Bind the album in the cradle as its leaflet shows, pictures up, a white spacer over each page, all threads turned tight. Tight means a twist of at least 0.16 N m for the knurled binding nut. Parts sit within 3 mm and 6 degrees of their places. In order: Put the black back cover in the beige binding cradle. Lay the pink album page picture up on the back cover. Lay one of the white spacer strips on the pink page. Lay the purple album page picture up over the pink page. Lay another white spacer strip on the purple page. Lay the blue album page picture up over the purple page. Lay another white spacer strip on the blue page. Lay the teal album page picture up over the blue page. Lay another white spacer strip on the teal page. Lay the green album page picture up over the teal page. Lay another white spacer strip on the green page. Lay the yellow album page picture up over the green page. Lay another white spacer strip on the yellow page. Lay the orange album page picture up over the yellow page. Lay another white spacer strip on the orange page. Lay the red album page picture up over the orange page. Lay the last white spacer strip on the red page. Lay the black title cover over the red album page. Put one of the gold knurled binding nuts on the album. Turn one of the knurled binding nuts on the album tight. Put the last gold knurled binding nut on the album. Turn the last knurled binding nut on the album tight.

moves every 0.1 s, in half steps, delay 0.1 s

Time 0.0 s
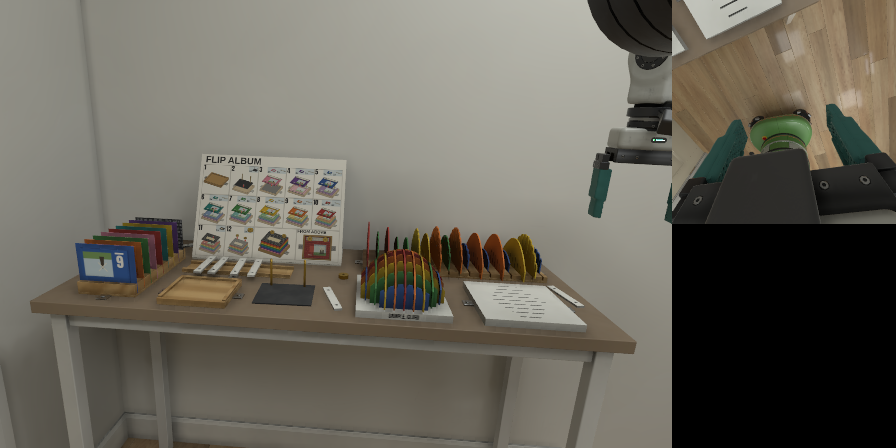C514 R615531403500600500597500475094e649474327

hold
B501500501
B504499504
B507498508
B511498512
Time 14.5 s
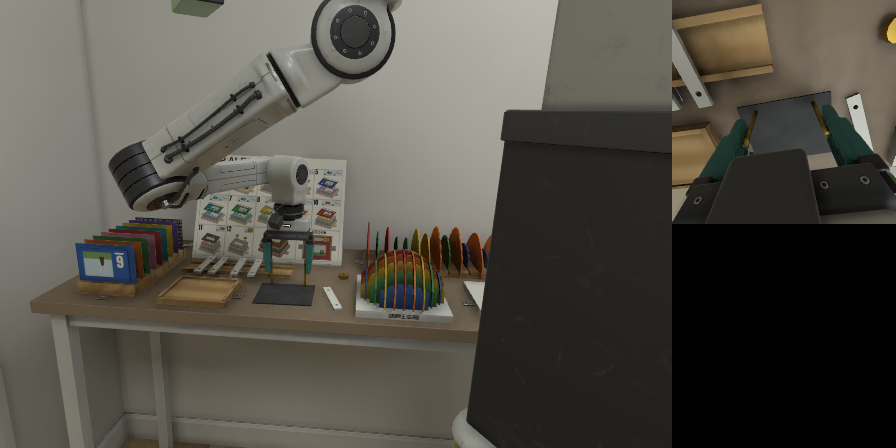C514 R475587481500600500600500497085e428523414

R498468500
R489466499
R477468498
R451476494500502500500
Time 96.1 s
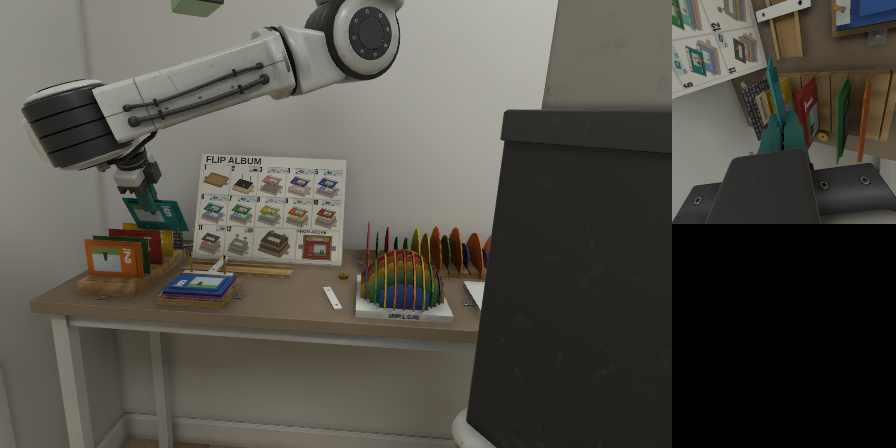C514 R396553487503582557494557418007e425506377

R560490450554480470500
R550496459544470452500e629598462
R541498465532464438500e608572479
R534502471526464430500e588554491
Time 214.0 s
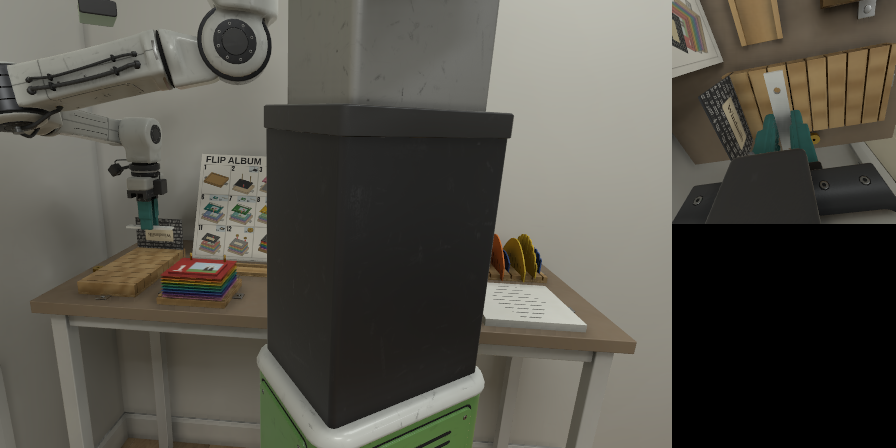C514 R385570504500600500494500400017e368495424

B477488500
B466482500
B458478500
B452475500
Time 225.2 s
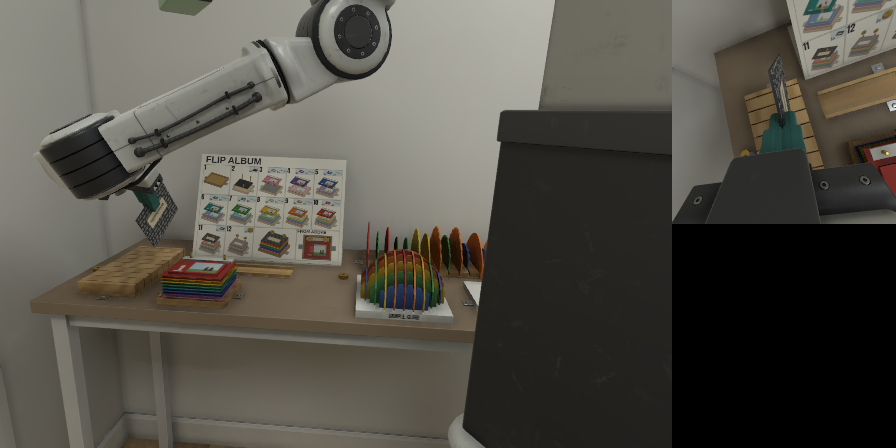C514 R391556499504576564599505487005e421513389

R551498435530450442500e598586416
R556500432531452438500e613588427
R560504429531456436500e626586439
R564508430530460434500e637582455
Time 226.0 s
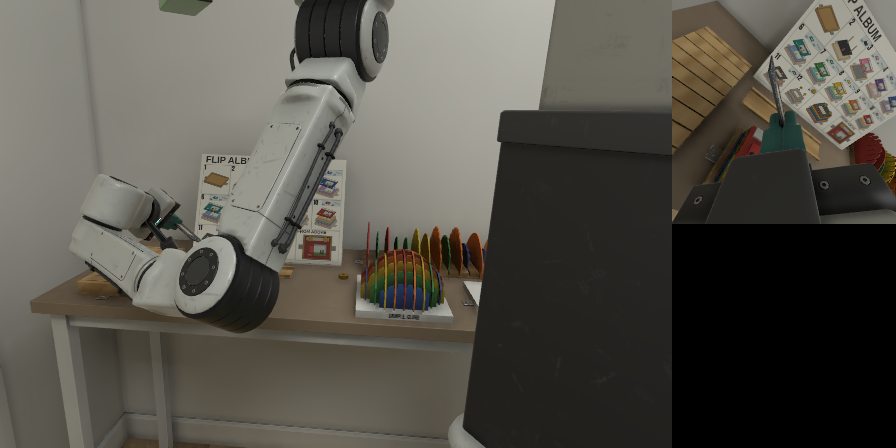C514 R415558470506535593556421526005e471546363

R562546447523484431500
R548550460519490440500
R532552476512494454500
R518546488506496470500
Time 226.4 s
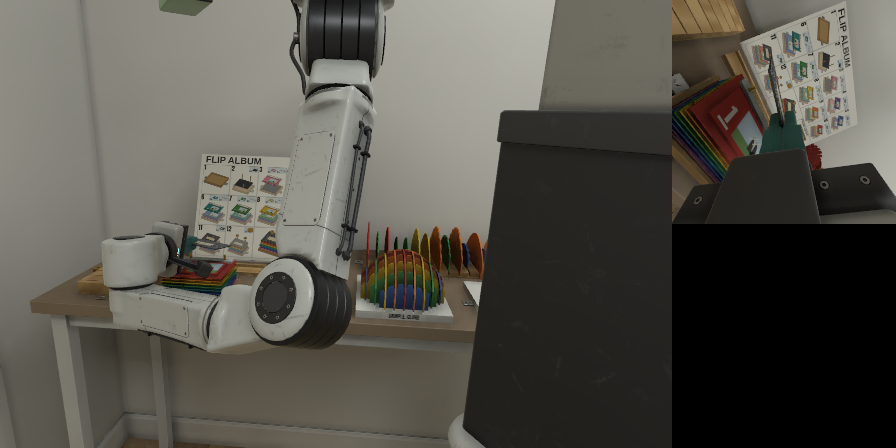C514 R426566460506516598511402515005e492550360

R507530496500500484500
R503512497
hold
hold
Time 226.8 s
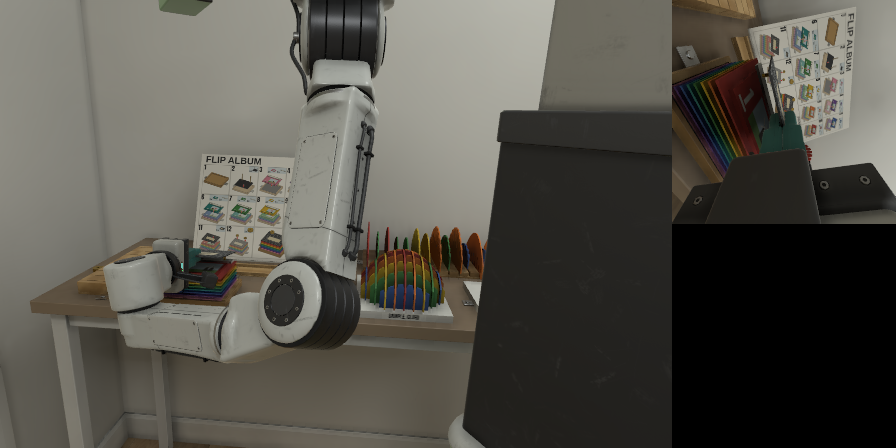C514 R428571460507514599501401514005e495551361

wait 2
R498502502
R498504502
R500508502
R500510500
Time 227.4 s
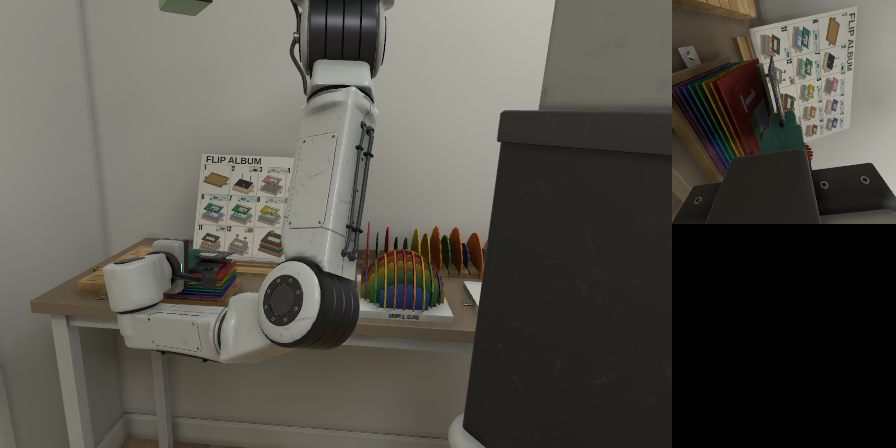C514 R428572460507514599501401514005e494551361

R500512500
R500512500
R500512500
R500510500
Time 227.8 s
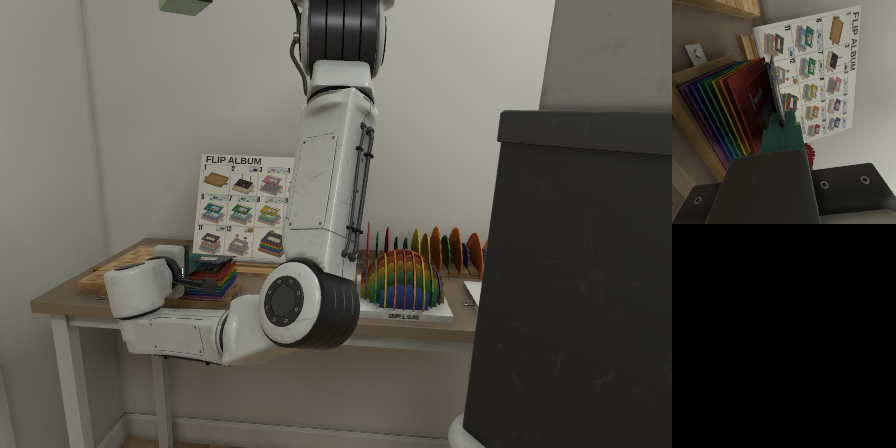C514 R428575460507514599501401514005e495552362

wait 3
R500500500500500500510
R500500500500500500504
R499498496
R500498490
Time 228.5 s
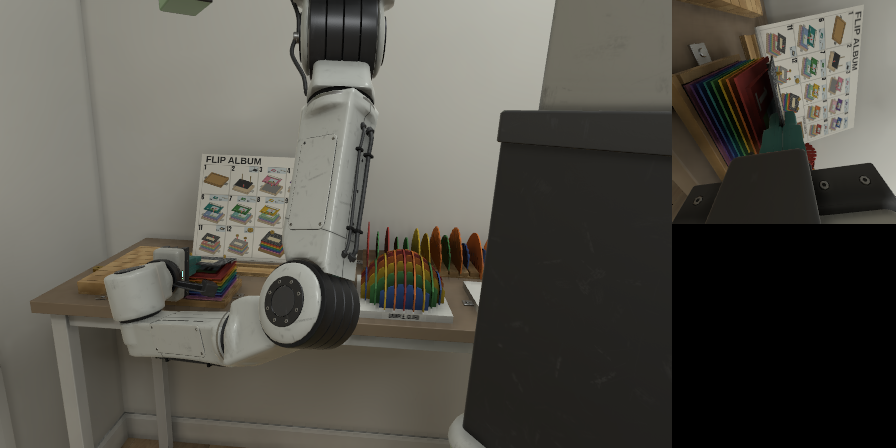C514 R428576460507515599501401514005e495552363

R499500480
R497500470
R496500464
R497500462
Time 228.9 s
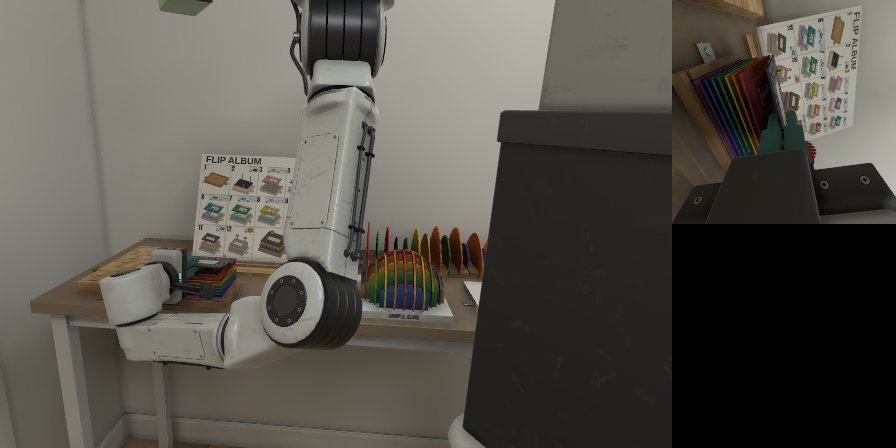C514 R427576456507514599501401514007e495551361

R499498469
R500498484
hold
R500500500
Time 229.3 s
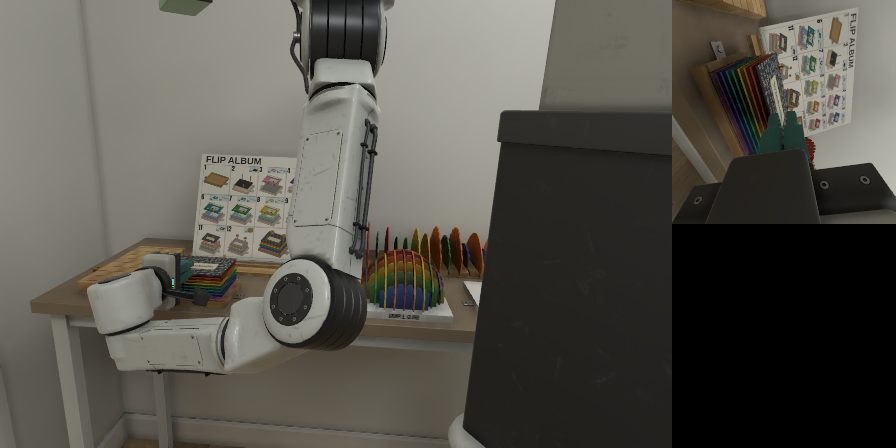C514 R427575450507514599501401514007e497550359

hold
R500500500500500500529
R498490498494500501500
R495480495486500503500
R493474504472500504500
R490474519461500507500
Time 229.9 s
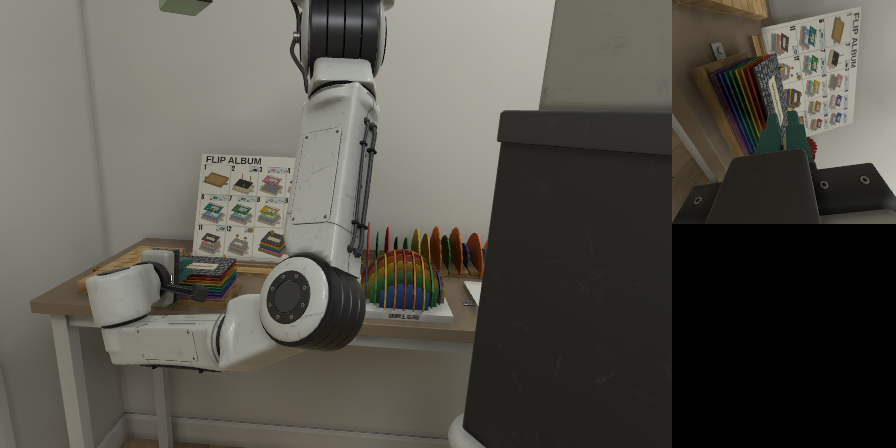C514 R426574449507519598502402519015e495548356

R495478542450502507500
R505484558441502509500
R524492570439504510500e347422483
R539498573441504509500e348440526
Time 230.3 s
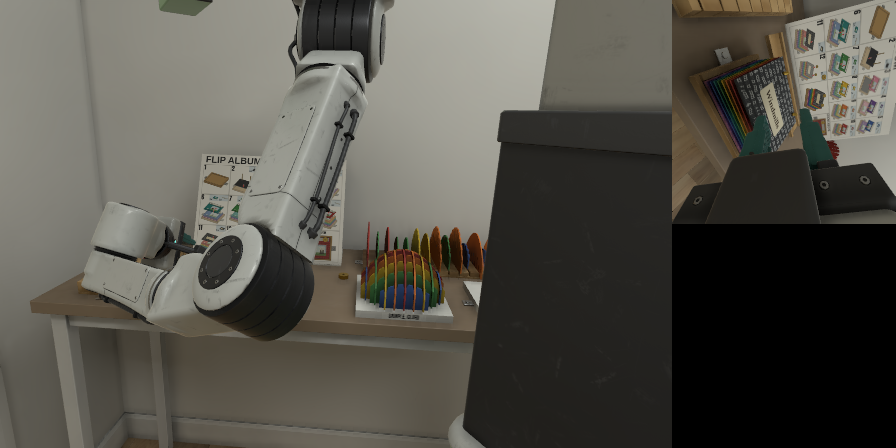C514 R425570455507547588506411546036e477536346

R555504572443504509500e357464567
R569508568443502509500e367482600
R584512563445502508500
R593514559450502507500
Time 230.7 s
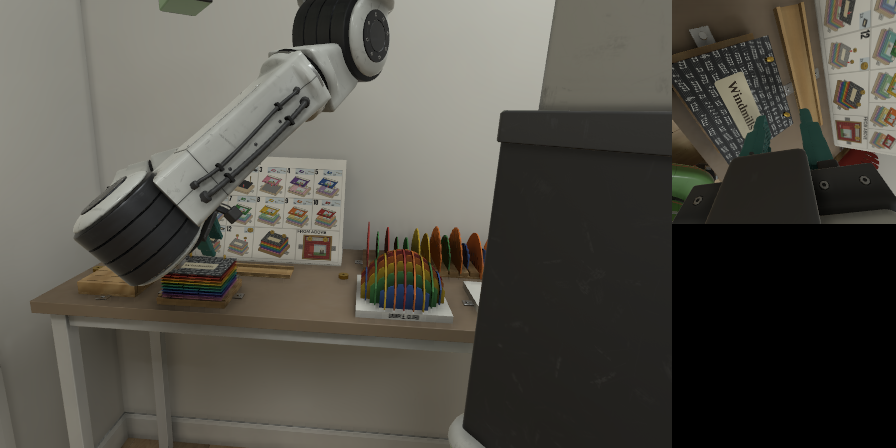C514 R437570472505582556514444581036e447527358

R602516553454504506500
R607518548458504505500
R612518542464504504500
R613520538468504503500e502522655
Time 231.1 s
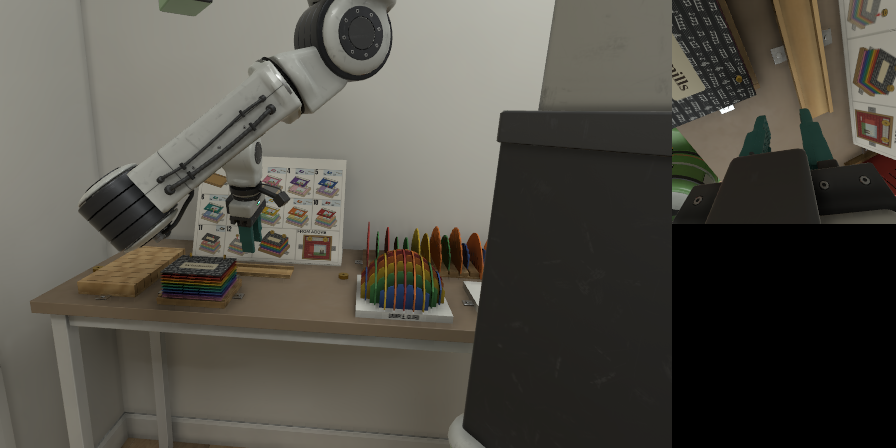C514 R457574484502597526518474595036e432530390

R615520536470504503500e513514649
R616522531474506504500e509490650
R617524529482506502500e522492632
R617528527490504500500e542510605
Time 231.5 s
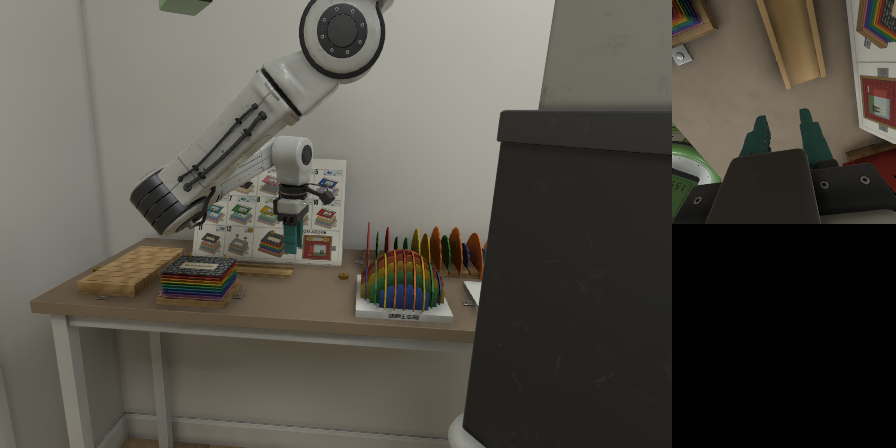C514 R478577491500600506521494598036e433532422

R610530522498504498500e556526575
R594532518e553526554
R569532513502502500500
R543530509500502500500
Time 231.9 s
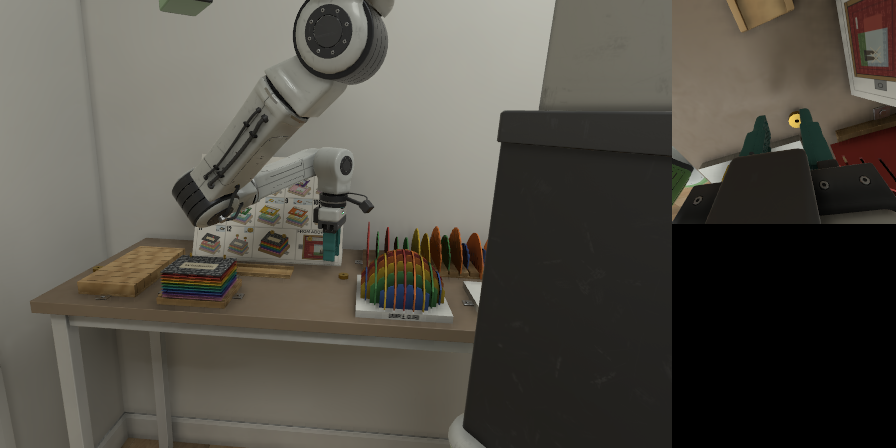C514 R503584496500600500524500597036e443536440

R524522505
hold
R502502500
hold
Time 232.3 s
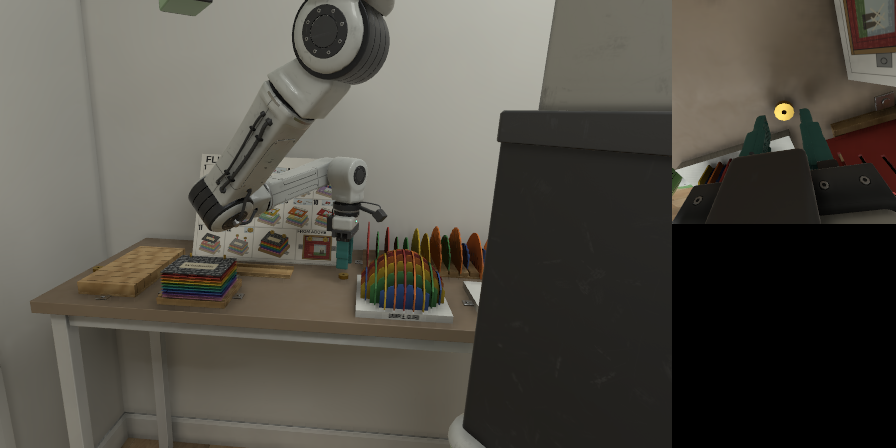C514 R509589498500600500525501597036e448538443

hold
R500522500
R500542500
R500542500
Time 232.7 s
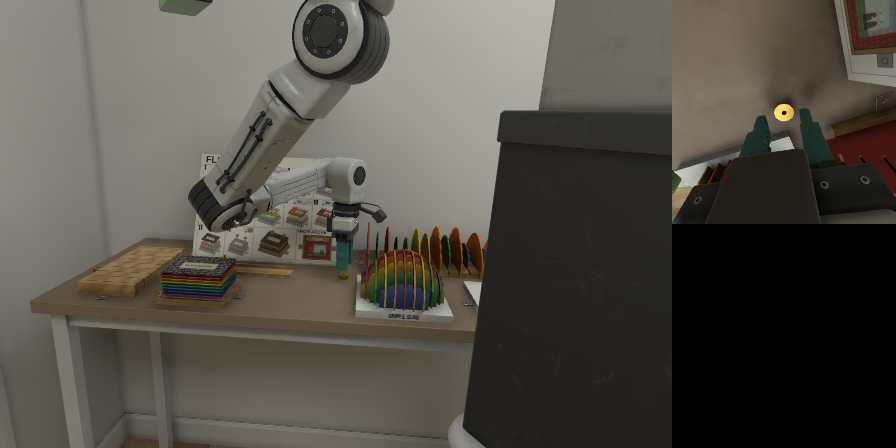C514 R509591498500600500525500597036e448539442

R500526500
R500512500
hold
hold
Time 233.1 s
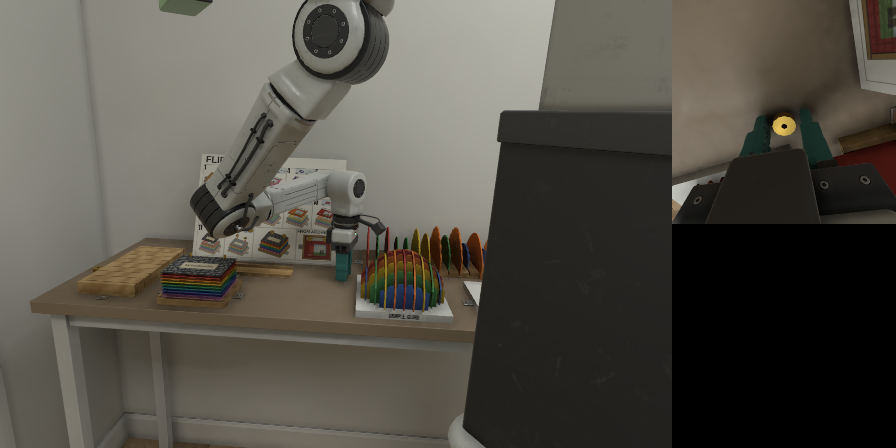C514 R509597498500600500525500597036e449541441

R500500498500502500482
hold
R500498500
hold
hold
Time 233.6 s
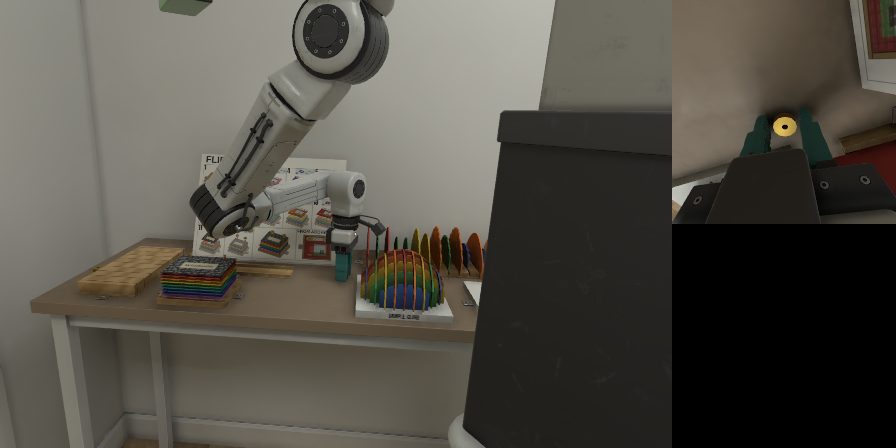C514 R509597497500600500526500597031e449541441

hold
hold
R500500500500498500492
hold
hold
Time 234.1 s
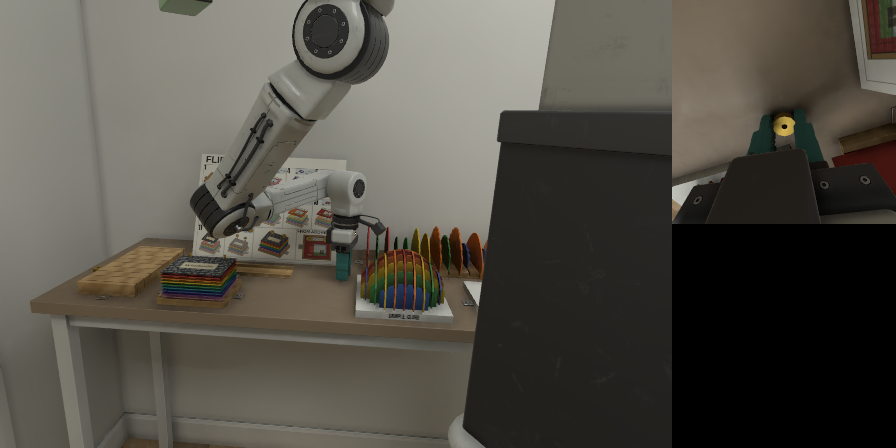C514 R509597498500600500525500597025e449541441

R500494500
R500484500
R502474500
R500468498e490488509
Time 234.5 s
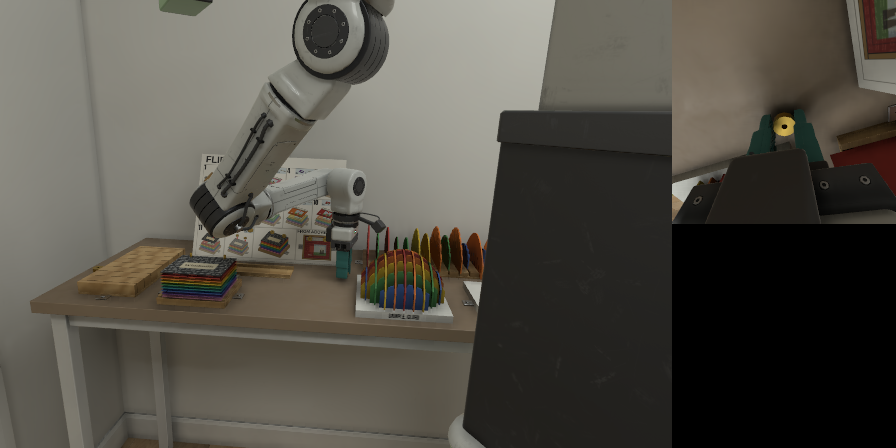C514 R509595498500600500525500597025e449540441

R488466494500496500500
R473466490500488500500
R450466480500482500500
R428468471500478500500e455484447
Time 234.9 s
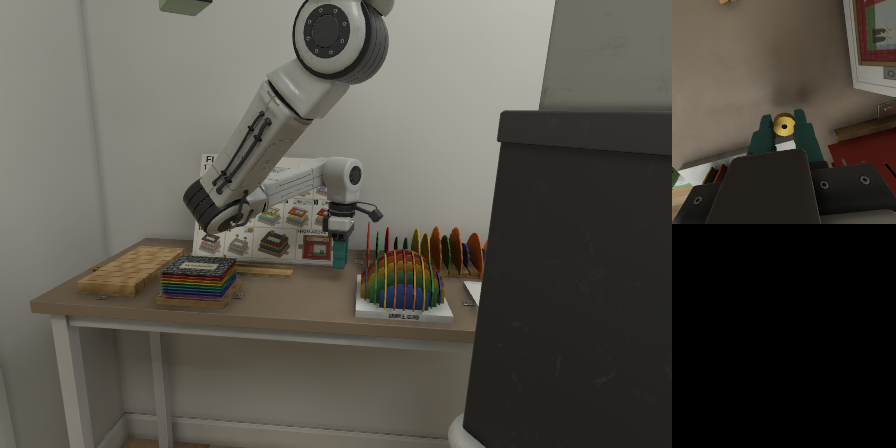C514 R505588496500600500520500598025e446539440

R408468463500474500500e431460440
R394466458500472500500e428454426
R386466458500472500500e441462413
R386466460498472500500e457468409
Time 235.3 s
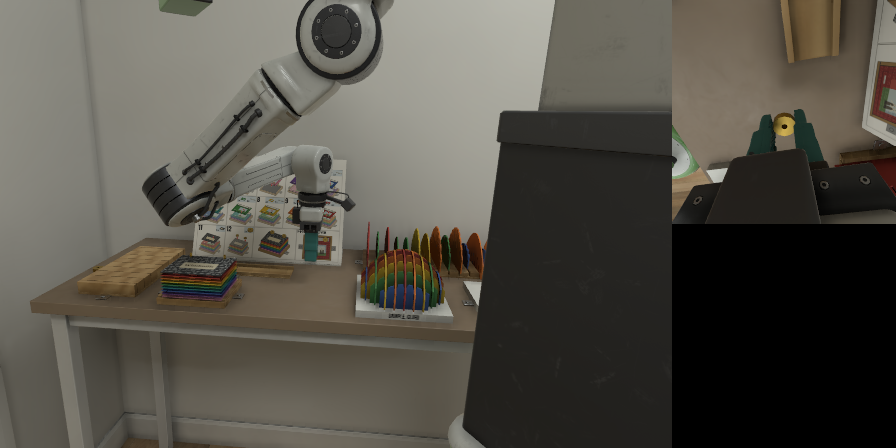C514 R486581488500600501501499600025e434532427

R385462464498470500500e466468415
R386460466498468500500e468462421
R386458468500466500500e458442432
R388456474500466500500e462440439
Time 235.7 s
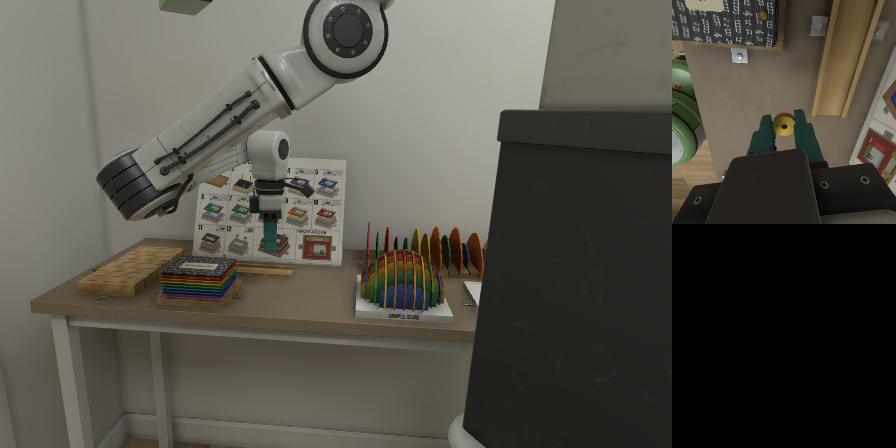C514 R462573481500600500479500598025e426525409

R399460482500466500500e479458451
R415468488500466500500
R441488493500472500500
R465506498500478500500
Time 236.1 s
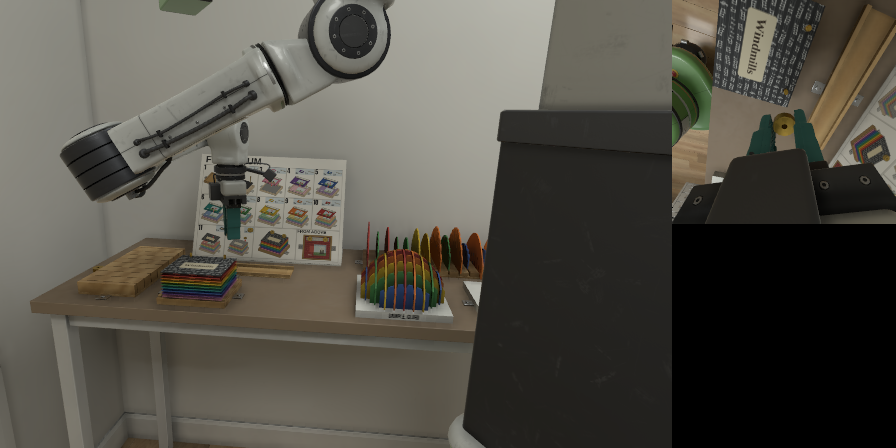C514 R442566477500600500456500590025e421516398

R485510499
hold
R500500500
hold
hold
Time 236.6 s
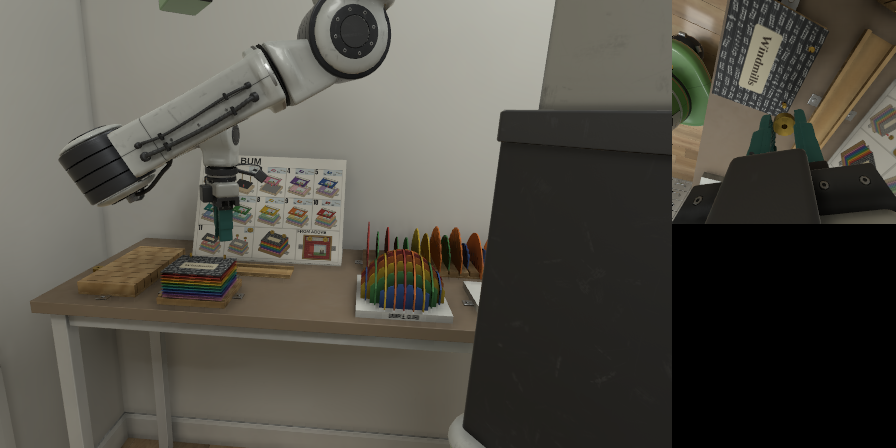C514 R439567477500600500450500586025e422517396

R500520500
R500538500
R500540500500498500500
R502526500
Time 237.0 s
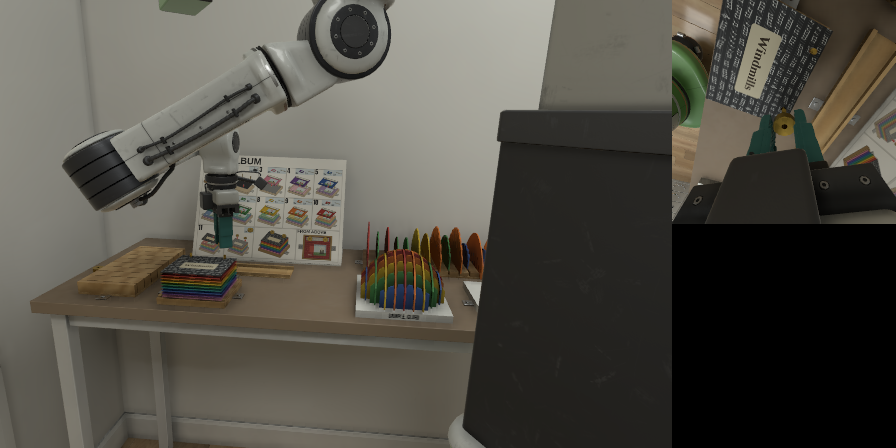C514 R439573477500600500450500586025e423519396

R500512500
hold
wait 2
R500502500
R500506500
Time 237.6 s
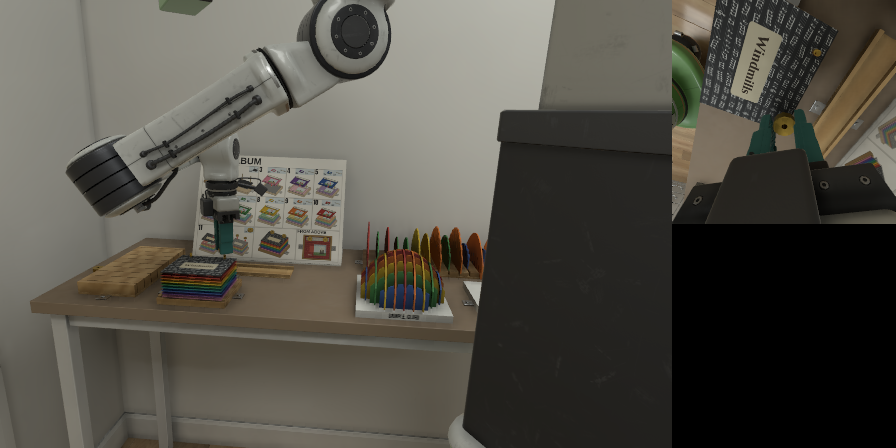C514 R439575477500600500449500586025e424521395

R502510498e498498500
R502512498
R500510500
hold
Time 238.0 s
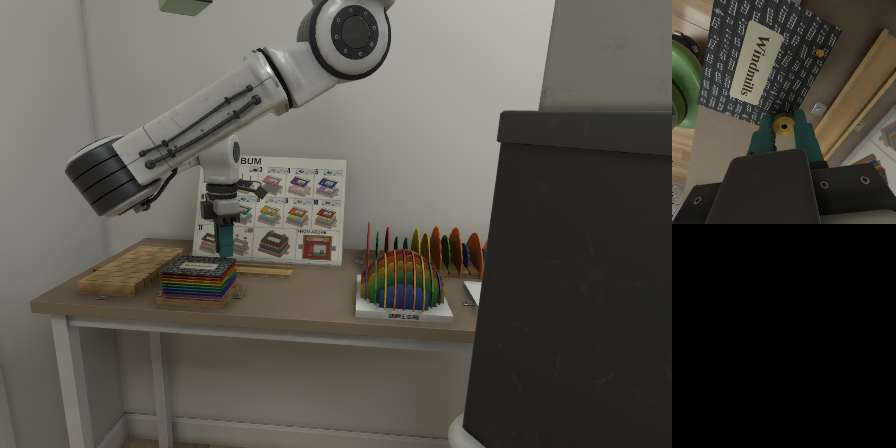C514 R439577477500600500449500586025e424521395

R500500500
hold
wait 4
R500500500500546500490
R500500500500592500500
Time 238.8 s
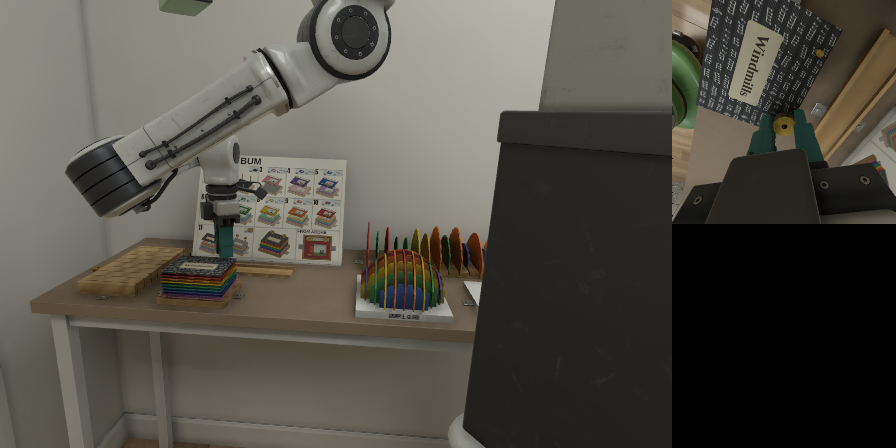C514 R439577477500600500451500587025e424521395

R500500500500614500500e468444511
R500500500500616502500
R500500500500616502500
R500500500500616500500e477450515
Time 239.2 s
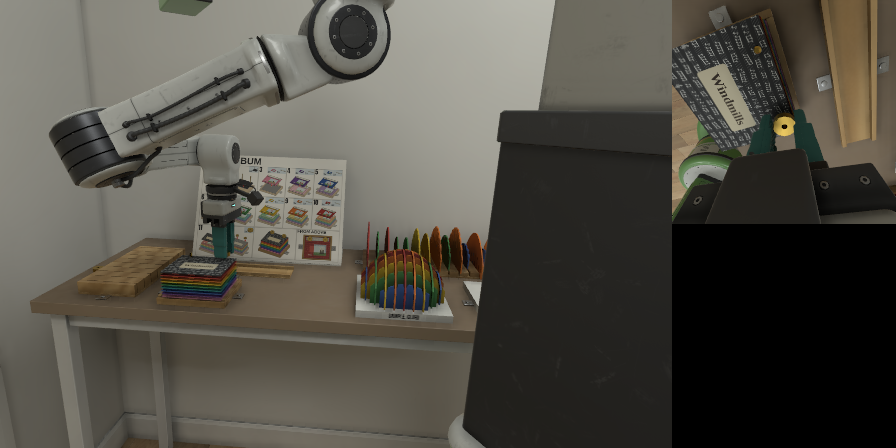C514 R439577477500600500530500595025e418511397

R500500500500616500500
R500500500500614500500
R500500500500614500500e484456518
R500500500500616500500
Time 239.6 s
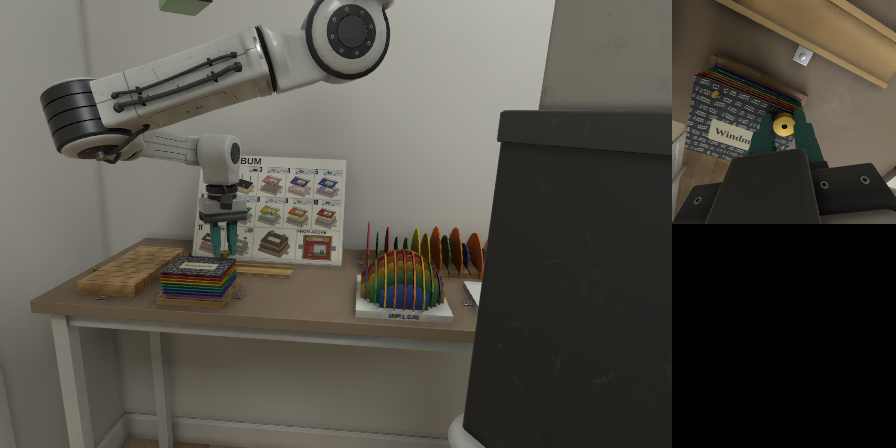C514 R439577477500600500590499543024e414502399

R500500500500616502500
R500500500500614502500e487460517
R500500500500616500500
R500500500500616500500
